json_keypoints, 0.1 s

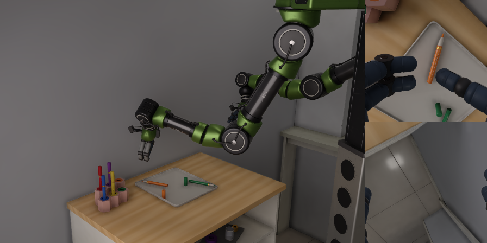R 640 131 151, 28 15 -95, 95 10 30, 126, tips 0 -75 146, 12 73 147, -12 73 147. L 455 622 131, 8 12 -99, 87 -49 1, 19, tips 0 19 130, 12 -18 131, -12 -17 131. Base. Camera -1052 940 781, 91 -28 -31, -30 -96 1
{"right": {"points": [606.4, 113.5, 264.4, 570.5, 123.8, 128.9, 709.3, 138.9, 172.1], "thumb": [0.0, -74.9, 145.6], "index": [11.5, 73.4, 147.1], "middle": [-11.5, 73.4, 147.1]}, "left": {"points": [445.9, 607.2, 249.9, 472.1, 612.2, 131.3, 438.0, 631.4, 131.1], "thumb": [0.0, 18.7, 129.8], "index": [11.5, -17.8, 131.0], "middle": [-11.5, -17.4, 130.6]}, "base": [0.0, 0.0, 0.000]}

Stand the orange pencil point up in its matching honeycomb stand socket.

{"right": {"points": [606.1, 113.0, 264.0, 570.3, 123.4, 128.6, 709.0, 138.5, 171.8], "thumb": [0.0, -74.7, 145.8], "index": [11.5, 73.3, 146.9], "middle": [-11.5, 73.3, 146.9]}, "left": {"points": [464.6, 588.3, 197.8, 481.7, 578.5, 77.8, 450.2, 601.7, 77.8], "thumb": [0.0, 18.7, 130.0], "index": [11.5, -18.0, 131.4], "middle": [-11.5, -17.0, 130.7]}, "base": [0.0, 0.1, 0.000]}
